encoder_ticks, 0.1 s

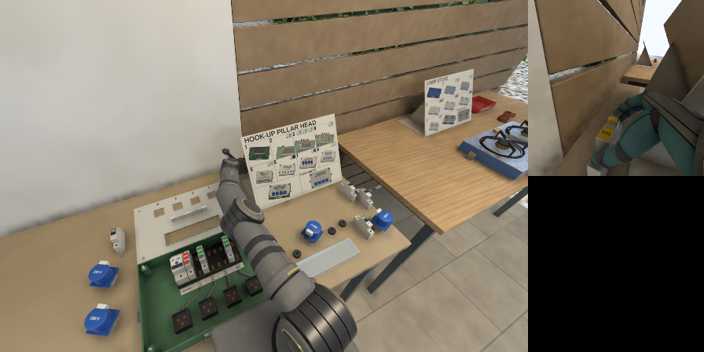R joints -14 86 -47 39 -15 38 137, 736 -152 62, 66 -16 -74, -9 -99 13, 60, tips 13 3 105, 17 76 106, 3 76 105. Torso joints 575. Base. Camera 14 124 731, 64 -30 -70, -43 -90 0
1891,3025,1509,2491,1873,2476,3601,60,13,3,105,17,76,106,3,76,105,575,0,0,2048

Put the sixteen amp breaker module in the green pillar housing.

1893,3028,1508,2488,1873,2474,3603,61,13,2,105,17,76,106,3,75,105,575,0,0,2048
